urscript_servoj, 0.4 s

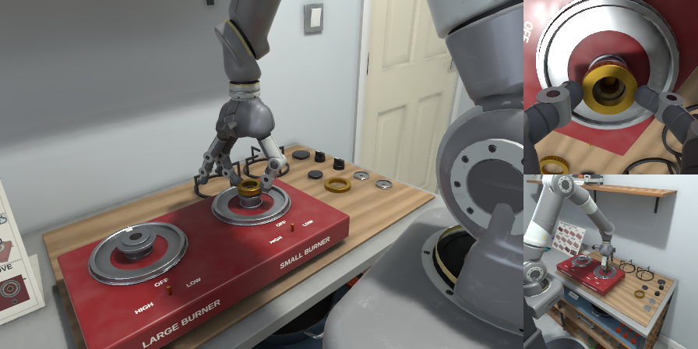R joints 18 25 2 113 -11 49 -46, 536 -130 959, 1 3 -100, 96 28 2, 49, tips 0 -39 176, 30 99 175, 0 34 178, -30 95 176. Torso joints 780. Base. Camera 46 322 1289, 64 -64 -43, -73 -68 -6
servoj([0.3171, 0.4341, 0.0379, 1.9696, -0.2002, 0.8553, -0.8066])
rq_move(173)
set_thumb([0.000, -0.039, 0.176])
set_index([0.030, 0.099, 0.175])
set_middle([0.000, 0.034, 0.178])
set_ring([-0.030, 0.095, 0.176])
set_torso([0.780])
set_base([0.000, 0.000, 0.0000])

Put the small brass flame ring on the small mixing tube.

servoj([0.3173, 0.4451, 0.0388, 1.9716, -0.1954, 0.8376, -0.8030])
rq_move(196)
set_thumb([0.000, -0.038, 0.176])
set_index([0.030, 0.098, 0.175])
set_middle([0.000, 0.033, 0.178])
